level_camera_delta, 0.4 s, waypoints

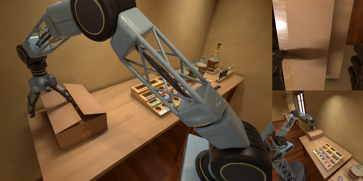R -428 495 603, 1 100 0, -79 1 -62, 152, tips 0 -92 176, 30 90 178, 0 90 178, -30 90 178. Base. Camera 667, 3 54 84, 100 -5 0

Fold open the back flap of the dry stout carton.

R519491514500500500500i500500500m500500500r500500500 B500500500
